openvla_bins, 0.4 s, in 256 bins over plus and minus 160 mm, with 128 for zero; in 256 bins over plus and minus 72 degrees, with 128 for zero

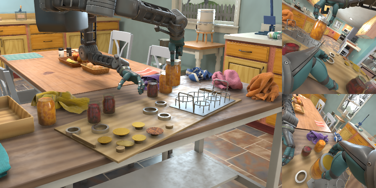R 152 -151 1418, -2 95 30, 23 -29 93, 61, tips 15 9 125, 23 85 126, 6 85 126, -11 43 56. L -56 -29 1461, -23 68 -70, -97 -7 25, 86, tips 15 4 124, 21 -98 126, 4 -97 125, -12 -98 121. Base. Camera 496, 1 -95 -30

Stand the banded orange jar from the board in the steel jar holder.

195 136 151 128 151 135 124 127 122 131 128 132 130 129 131 130 128 128 128 128 128 128 128 128 128 229 128 128 128 128 128 128 128 128 128 128 128 128 128 128 128
